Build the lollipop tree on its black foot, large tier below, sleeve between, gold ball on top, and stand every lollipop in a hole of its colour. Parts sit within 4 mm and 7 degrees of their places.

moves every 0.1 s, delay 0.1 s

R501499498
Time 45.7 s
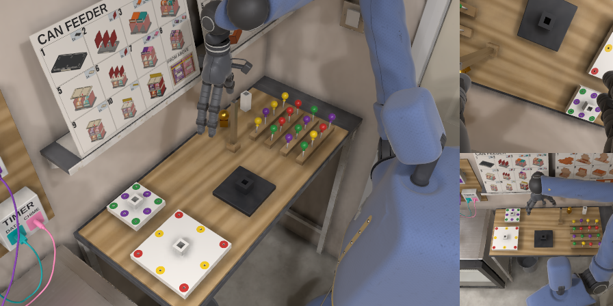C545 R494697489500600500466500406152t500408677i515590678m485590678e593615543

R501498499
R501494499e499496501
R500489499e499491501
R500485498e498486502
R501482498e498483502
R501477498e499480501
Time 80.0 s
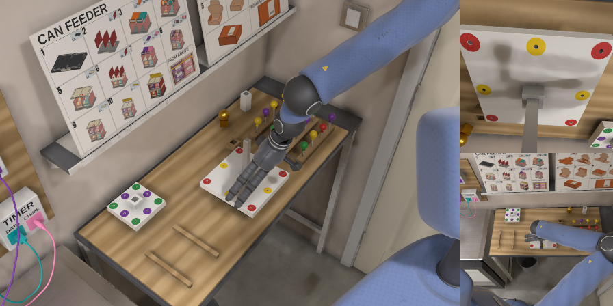C545 R522743468477595519439501421152t500384660i515614662m485615662e627599475

hold
R500499499
hold
hold
hold
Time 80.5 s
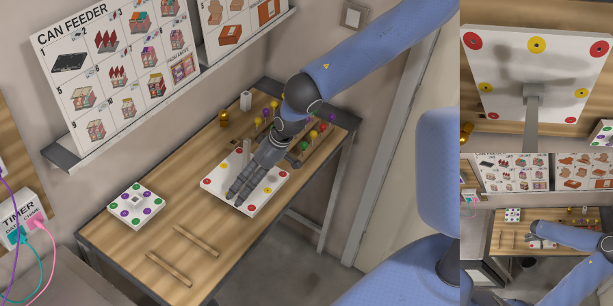C545 R523742468477595519439501421152t500384660i515615662m485615662e628598475

Rt500502501i500499501m500498501
Rt500508507i500492506m500492506
Rt500516513i500483512m500483512
Rt500520514i500479513m500479513
Rt500516510i500483510m500483510
hold
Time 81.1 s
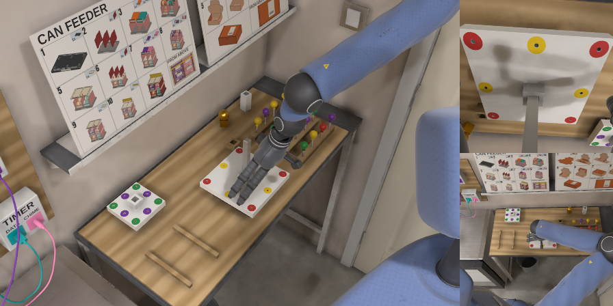C545 R523742468477596519439501421152t500402673i515597674m485597675e628598475

hold
hold
R505491495t500502500i500497500m500497500
R512483492t500510500i500489500m500489500
R523475494t500512500i500488500m500488500
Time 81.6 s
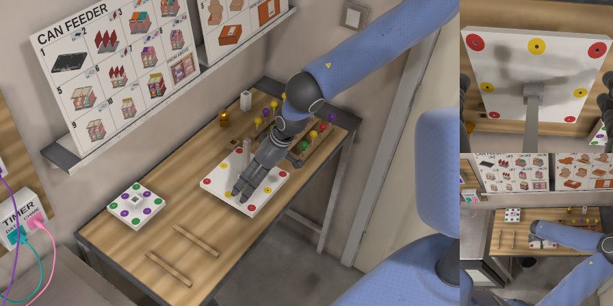C545 R524739467477595519439501421152t500409676i515588678m485588678e629598474

R530472502500501500500t500511500i500488500m500489500e543488489
R529479520501502501500t500509500i500488500m500489500e547496492
R524490537501502502500t500507500i500488500m500489500e546511500
R518499547501502502500t500506500i500488500m500489500e544532511
R513502551502502501500t500506500i500488500m500489500e537536514
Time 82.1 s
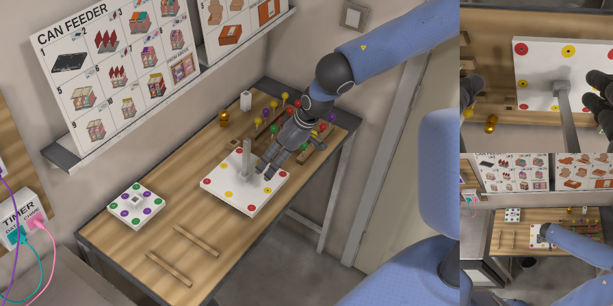C545 R538730477475595521437501422119t500426677i515567678m485569678e650595470

R509505551502502501500t500507500i500488500m500488500e526530511
R504504550503502502500t500508500i500488500m500488500e521533512
R500503549503502502500t500509500i500488500m500488500e515532512
R496504550502502502500t500509500i500488500m500488500e505524510
R490504550502502502500t500509500i500488500m500488500e495515508
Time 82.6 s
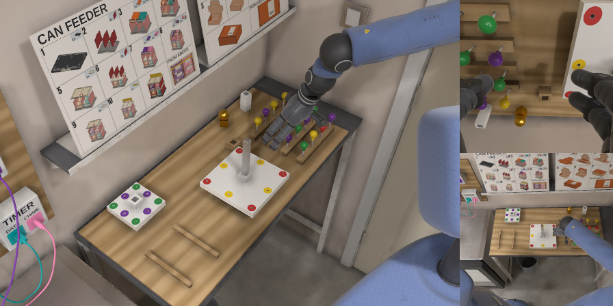C545 R542733505473593524434500425090t500438677i515549678m485551678e664612476

R486504549503502502500t500510500i500489500m500488500e489514509
R483504548503502502500t500510500i500495500m500495500e483514510
R481503548503502502500t500511500i500496500m500495500e481512510
R481503547503502502500t500511500e480513510
R481503547503502502500t500501500i500499500m500499500e478514510
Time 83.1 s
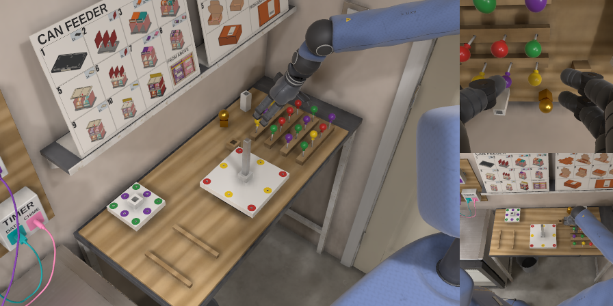C545 R534736532472592527432501427063t500453677i515538678m485539678e657618481

R481504547503502502500t500507499i500493499m500492499e477515510
R480503548503502502500t500504500i500499500m500499500e475515510
R480503547502502502500t500505500i500501500e473516510
R480504547502502503500t500503500e472516509
R481506545503502503500
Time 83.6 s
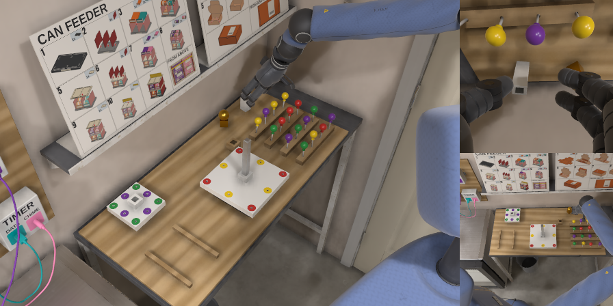C545 R525739559470591530429500429053t500461677i515536678m485536678e644624486

R483507539503502502500t500501500
R488511525
R493514511
R497509502
hold
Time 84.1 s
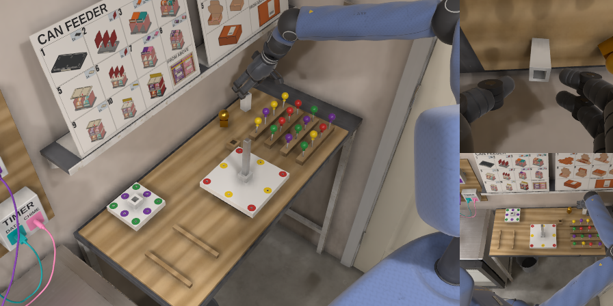C545 R520745574469589533428500431052t500462677i515536678m485536678e634632489

hold
hold
hold
hold
R498507497501500500500t500505500i500495500m500495500
R498515497501501500500e494510503
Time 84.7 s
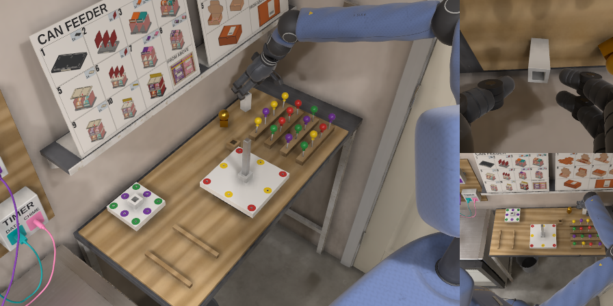C545 R519746574469589533428500431052t500462677i515536678m485536678e634632489

R498519497t500505500i500495500m500495500
R498515498t500504499m500497499
R499509498t500511497i500492498m500492498
Rt500501500i500499500m500499500
Rt500497501
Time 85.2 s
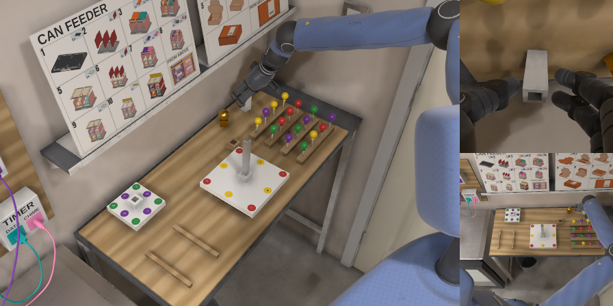C545 R519754573469589534427501431036t500471676i515530678m485529677e632636490

Ri500503501m500503501
hold
hold
Rt500508500i500492500m500493500
Rt500503500i500498500m500498500
Rt500512497i500491498m500491498
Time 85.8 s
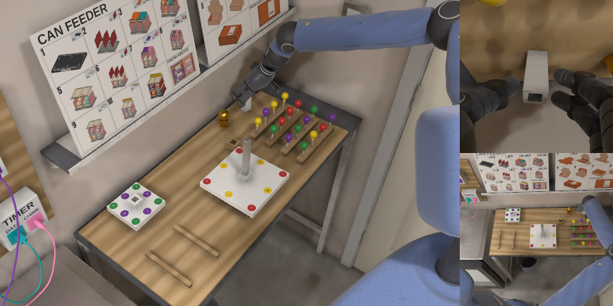C545 R519754573469589534427501431036t500470677i515529678m485529678e632636490

Rt500505500i500495500m500495500
hold
Rt500505499i500496499m500497499
Rt500516493i500489496m500489496
Rt500526487i500481492m500481492
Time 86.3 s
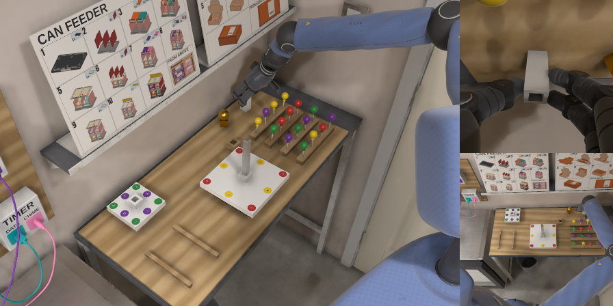C545 R519754573469589534427501431025t500476677i515523678m485523678e632636490

R499493498
R500483497t500526489i500479492m500479492
R500473488t500525489
R499468473500499500500e509480494
R498467460500498500500
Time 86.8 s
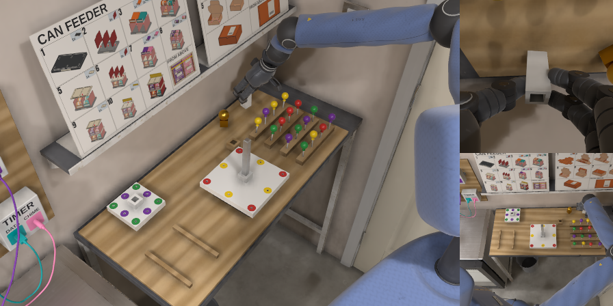C545 R519748572469589534427501431022t500478675i515523677m485522677e634633490

R498469454500498499500
R499472452499498499500
R498472452499498500500e513481492
R499473452499498500500e512480491
R498472451499497500500e510481491
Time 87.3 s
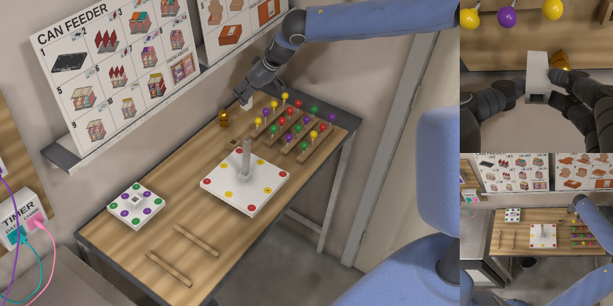C545 R518733549468588534430501429022t500478675i515523677m485522677e643621485

R497472451e509482491
R498471452499498499500e507482491
R498472452499497499500e507482490
R498472451e507482490
R498472451499498500500e505482490
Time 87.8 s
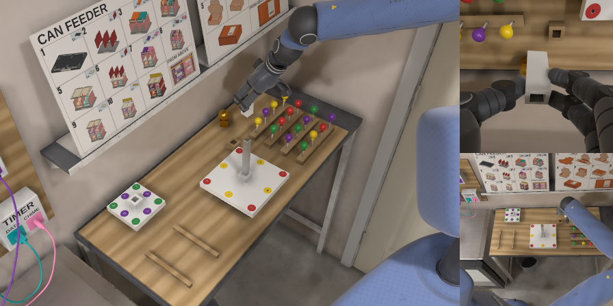C545 R517718524466589532433501426022t500478675i515523677m485522677e648609479

R498472451499498500500e504481489
R498472452500498500500
R498472451500498499500
R498472451499497499500e501481488
R497472451e501480487
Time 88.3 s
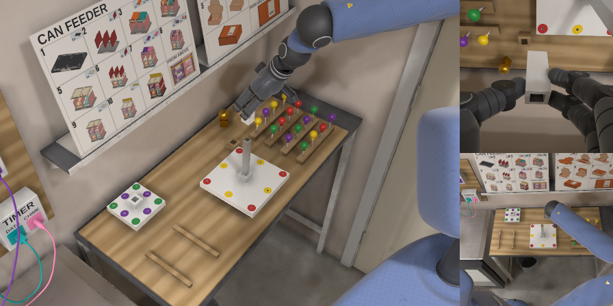C545 R516704499465588531435501424022t500478675i515523677m485522677e650598472

R498474454499498500500e500482487
R498479457499498499500e500484489
R498488467499498499500e498491494
R498502481e498500501
R498509491e499505504
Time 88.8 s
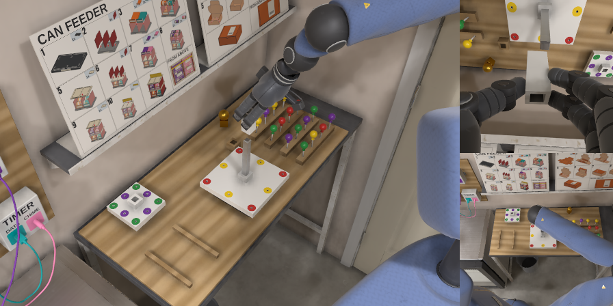C545 R516693477464589530438501422022t500478675i515523677m485522677e649588465

Re501505504
hold
hold
hold
hold
